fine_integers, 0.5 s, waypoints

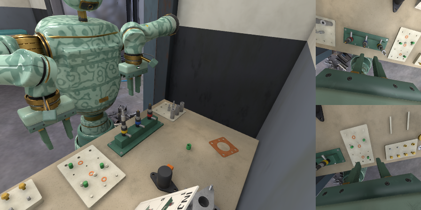R 428 -320 207, 0 0 -100, 1 -100 0, 45. L 417 -11 252, 0 0 -100, 0 -100 0, 26. Base. Camera 843 -406 543, -52 68 -52, 77 63 6
42834,-31976,20683,-31406,-93,26,4499,41694,-1149,25234,31371,58,29,2641,0,0,0

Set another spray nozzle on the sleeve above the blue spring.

42850,-31967,20689,-31425,-88,48,4499,41460,10756,20528,31421,69,-41,2641,6,6,-1
